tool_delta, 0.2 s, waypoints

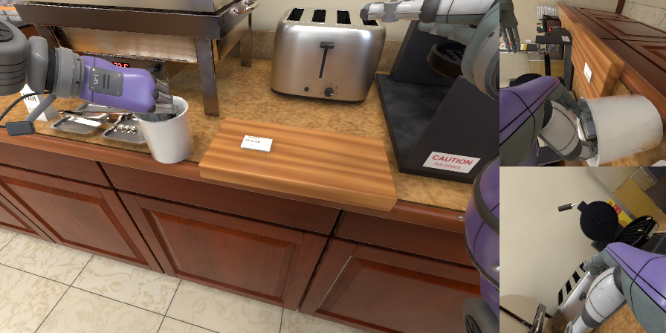R 180 57 326, -52 9 85, 85 -1 52, 96, tips 15 -12 123, 21 106 124, 4 106 125, -13 107 122. L -172 234 404, 14 64 75, -98 0 18, 25, tips 16 -19 124, 15 -74 125, 6 -43 74, -10 -40 66. Camera 1208, 0 69 72, 100 0 0

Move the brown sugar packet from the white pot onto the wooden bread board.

L500500500500500500494t500496500i500505500m500500500r500501499
